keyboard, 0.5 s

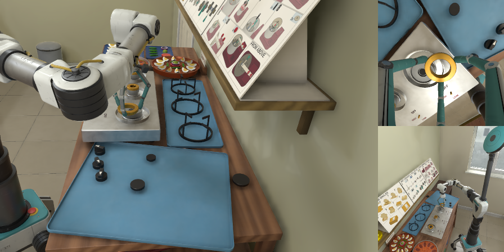R -172 530 948, 0 100 0, -91 0 -41, 68, tips 0 -41 199, 34 20 199, -36 21 199. Base. Camera 665, 4 53 85, 100 -8 0

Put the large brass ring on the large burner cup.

> d3 f15 w47 x15
